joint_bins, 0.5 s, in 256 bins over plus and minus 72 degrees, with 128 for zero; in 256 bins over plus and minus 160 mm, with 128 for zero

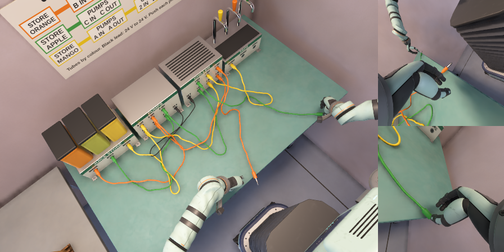R joints 58 108 -76 132 64 -78 125, 384 -461 54, -6 -8 -100, 74 -67 1, 20, tips 13 23 104, 18 56 106, 4 56 105. L joints 77 60 -69 117 119 -61 -27, 407 68 83, 10 -4 -99, 28 96 -1, 18, tips 12 -24 104, 17 -55 105, 3 -55 105. Torso joints 209. Base. Camera 321 231 1104, 36 -18 -92, -64 -76 -10

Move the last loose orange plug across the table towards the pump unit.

128 128 128 128 128 128 128 64 128 128 128 128 128 128 128 128 128 134 95 120 113 116 128 135 61 128 128 128 128 128 128 128 128 128 128 128 128 128
